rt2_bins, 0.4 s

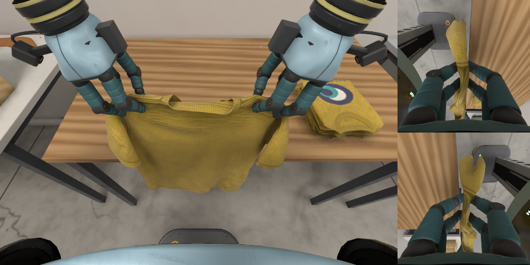R 331 -119 279, 0 21 -98, -100 0 0, 0, tips 18 -3 132, 19 11 132, -19 6 132, -19 -7 132. L 331 119 279, -1 -21 -98, 100 0 -1, 0, tips 19 8 131, 19 -8 133, -19 -7 132, -19 8 132. Base. Head 0 56. Camera 124 0 501, 56 0 -83, 0 -100 0

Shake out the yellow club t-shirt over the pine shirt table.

0 150 125 100 128 128 128 255 128 128 128 128 128 128 128 128 128 128 128 128 150 126 100 129 128 128 255 128 128 128 128 128 128 128 128 128 128 128 128 128 128 128 128 128
